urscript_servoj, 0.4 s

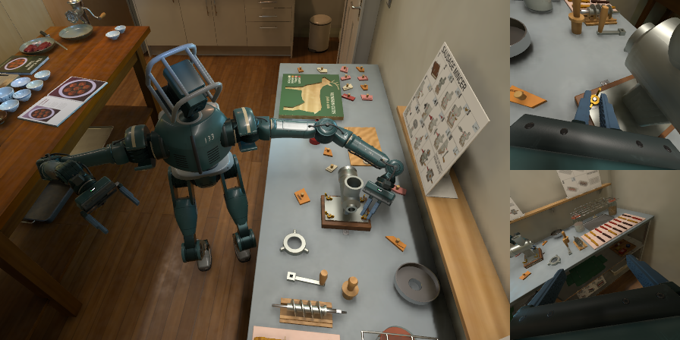R joints 97 86 -64 123 -67 51 -2, 432 -240 339, 66 64 -40, 70 -72 0, 110. L joints 84 78 -102 40 -25 86 -102, 440 600 65, 46 -64 -62, -81 -59 0, 16. Torso joints 310. Base. Camera 1080 74 1118, -68 11 -73, 21 98 -5
servoj([1.7003, 1.4974, -1.1104, 2.1504, -1.1766, 0.8922, -0.0311]) # right
rq_move(0) # right
servoj([1.4691, 1.3656, -1.7829, 0.6898, -0.4347, 1.4963, -1.7765]) # left
rq_move(218) # left
set_torso([0.310])
set_base([0.000, 0.000, 0.0000])

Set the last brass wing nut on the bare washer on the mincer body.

servoj([1.7007, 1.4948, -1.1104, 2.1503, -1.1796, 0.8930, -0.0280]) # right
servoj([1.4595, 1.3574, -1.7854, 0.6780, -0.4372, 1.4953, -1.7825]) # left
rq_move(233) # left
set_base([0.000, 0.000, 0.0004])
